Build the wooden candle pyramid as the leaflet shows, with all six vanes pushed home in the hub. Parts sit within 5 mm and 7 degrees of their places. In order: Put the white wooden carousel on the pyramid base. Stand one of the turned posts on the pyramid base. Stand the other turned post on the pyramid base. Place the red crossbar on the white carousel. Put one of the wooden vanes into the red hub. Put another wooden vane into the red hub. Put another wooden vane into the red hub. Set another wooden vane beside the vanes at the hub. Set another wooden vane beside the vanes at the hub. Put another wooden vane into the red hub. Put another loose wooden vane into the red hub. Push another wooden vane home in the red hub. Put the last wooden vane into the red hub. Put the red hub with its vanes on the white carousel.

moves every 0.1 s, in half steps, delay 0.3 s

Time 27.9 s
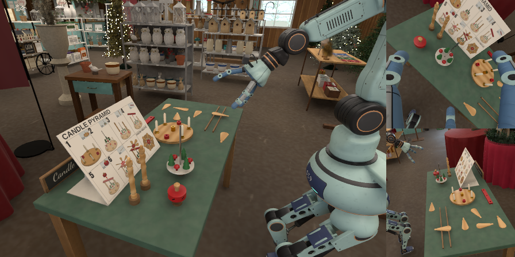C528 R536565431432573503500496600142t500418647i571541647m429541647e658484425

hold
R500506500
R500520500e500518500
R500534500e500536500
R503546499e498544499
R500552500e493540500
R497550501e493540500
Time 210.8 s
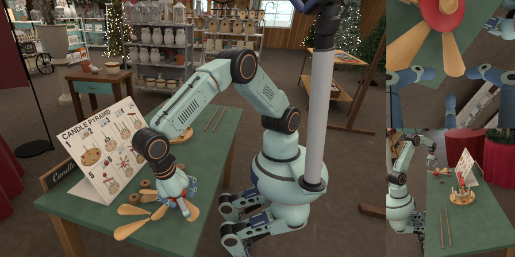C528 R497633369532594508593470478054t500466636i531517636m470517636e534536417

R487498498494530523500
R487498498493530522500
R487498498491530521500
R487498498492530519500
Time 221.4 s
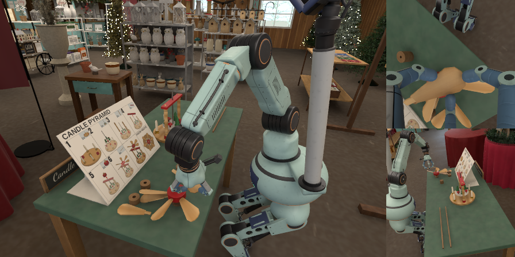C528 R506629387511591541491542410044t500468634i525514632m474515633e544526419

R541504515503470481500
R539504514503470481500
R540506512503468481500
R541506515502470479500
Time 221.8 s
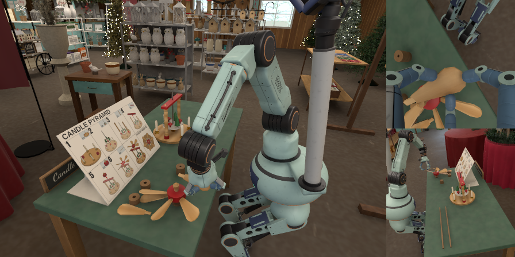C528 R515630390514588546518544412044t500468634i525514632m474515633e546524419

R539506514502472479500
R531508511502474482500
R517518507503482488500
R504528505502492494500
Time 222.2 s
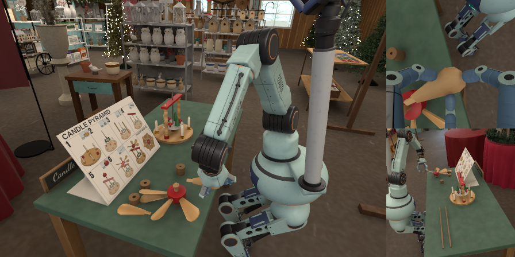C528 R524631393515585551544540420044t500468634i525514632m474515633e549523419

R494532501
R490532501t500523484i477485484
R490532501
R490528501
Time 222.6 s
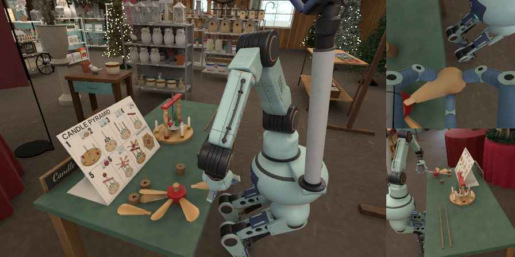C528 R527635395515583554556538426044t500468634i525514632m474515633e549524417

R494516501
hold
R500500500
hold
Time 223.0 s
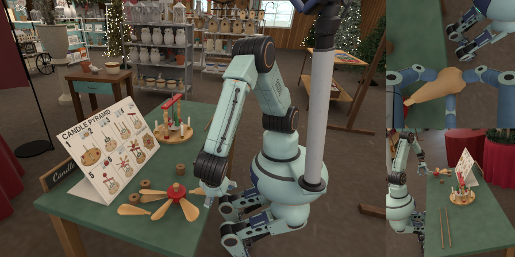C528 R525642395516583554556538426044t500469633i525514633m474515633e545528414

hold
R496500499501500498500
R490500501504500498500
R490502501
R493502500
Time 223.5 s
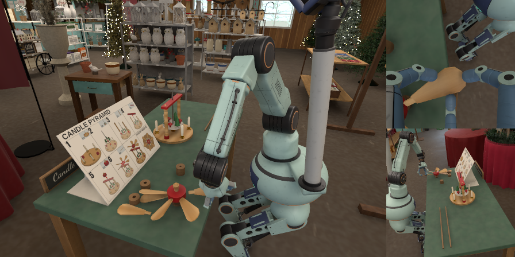C528 R524642395515583554556538426044t500469633i525514633m474515633e545528414

R494500501
R494500501
R494500501498500499500t500523483i478485484m525481480
R494498501496500499500
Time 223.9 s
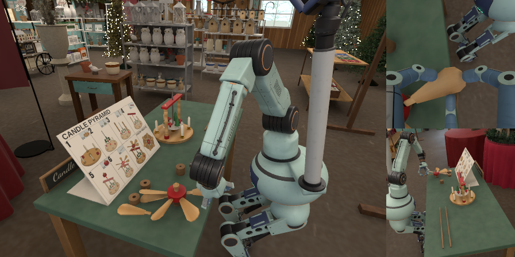C528 R523642395516582555556538427044t500469633i525514633m474515633e544529413

R494496501494500498500
R494498501
R496500499498500499500
hold
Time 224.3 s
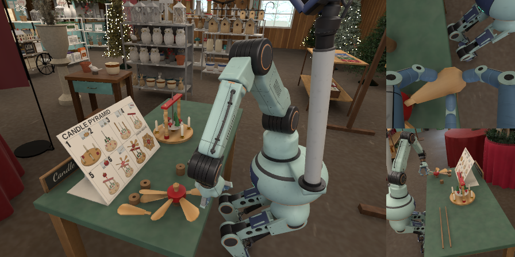C528 R522642395517582554556537426044t500469633i525514633m474515633e544529414

hold
R498502499502500501500
R497504498503500502500
R494504498502500504500
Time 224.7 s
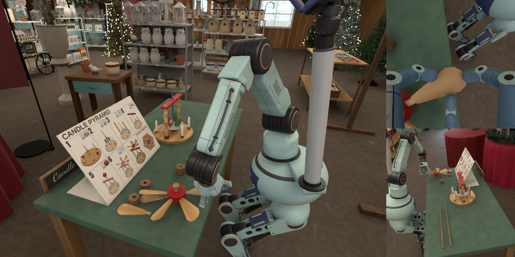C528 R521642395518583553557535425044t500469633i525514633m474515633e543529415

R491504499t500522485i478485485m524480480
R488502499502500501500
R486502500
R486502500t500523484
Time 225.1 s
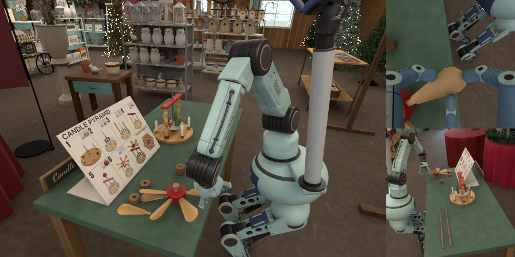C528 R520642395516583554556537426044t500469633i525514633m474516633e543530414

R486502500
R483502501
R481504499
hold
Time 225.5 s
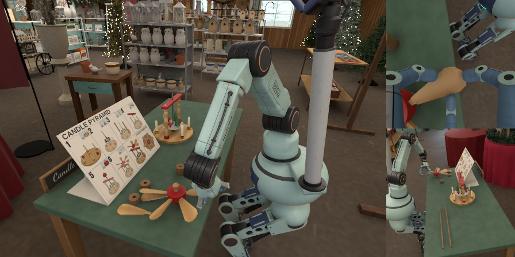C528 R519643395517582554556538426044t500469633i525514634m474516633e542531413

R491502499
hold
hold
R497506501496498507500
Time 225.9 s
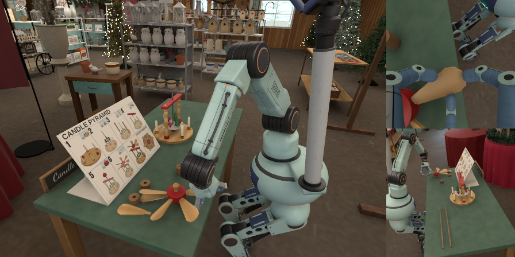C528 R517643395517582554555538426044t500469633i525514634m474516633e541531413

R502510504491496511500
R502506511493490507500
R499502519498480503500m524478480
R499500523499476502500
R497500522499476502500
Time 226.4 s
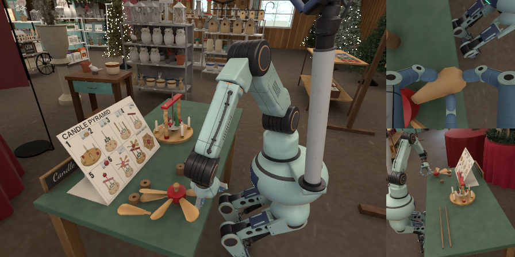C528 R517644396513585552555538425044t500469633i525514634m474516633e543530415

R496500524500476500500
R496500524500474500500
R494500523500476500500
R494500520500480500500
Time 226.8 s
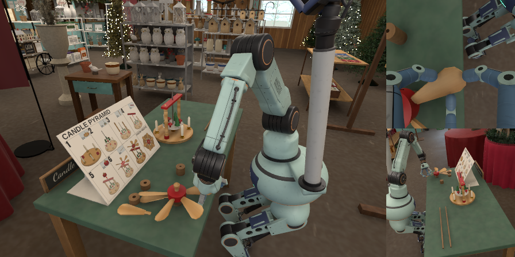C528 R517644400503586552565537434044t500469633i525514634m474516633e545526417

R496500514500486500500t500522485i479486485
R497500508502492501500
R498500503502496501500
R499500502
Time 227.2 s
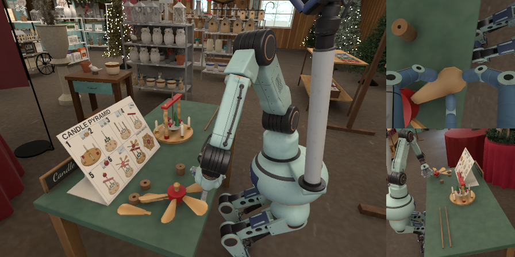C528 R516644405494586551576537447044t500469633i525514634m474515633e547523420

hold
Rt500523484
R500500500500500500500
R499500504500496500500
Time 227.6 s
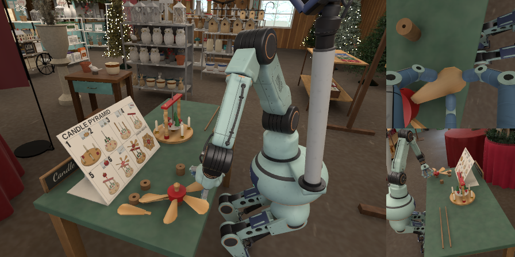C528 R515644406492585551578538450044t500469633i525514634m474515633e548523421

R498500511498490499500
R493500517497482501500
R489500524499474502500t500522485m524478479
R485500526500468500500
R485500526500468500500
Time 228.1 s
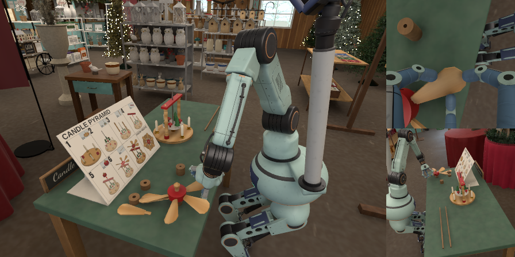C528 R515645407490586551580537453044t500469633i525514634m474515633e548522422

R482500527502468501500
R481500526502468501500
R478498522500468500500
R478498522500468500500
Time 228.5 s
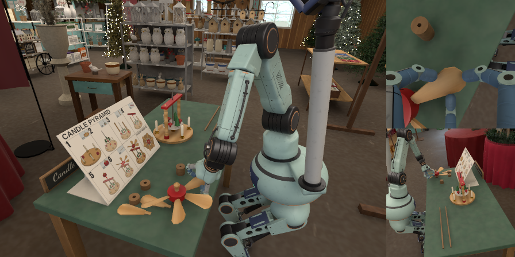C528 R512645412479586546588537471044t500469633i525514634m474515633e550519426

R478500519500472500500
R483500515500476500500
R487500508499484502500
R494500506501492503500
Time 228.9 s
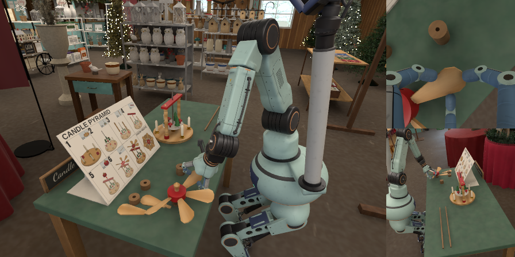C528 R507644417468586540593537494044t500468633i525514634m474515633e551517431

hold
R500500500500500500500
hold
hold
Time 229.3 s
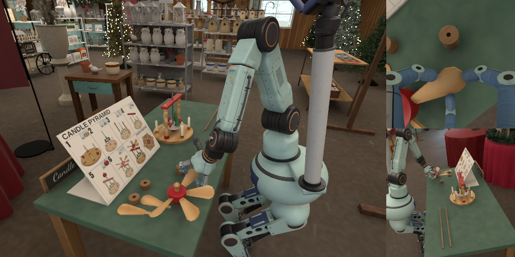C528 R504645419463586535592537507044t500468633i525514634m474515633e552516433

R500500500500500500500t500518489i484490490m521484485
Rt500507497i494496497m507493496
Rt500499501i501500500m499500500
Rt500497504i503502500m497502500
Rt500495506i505503500m495503502
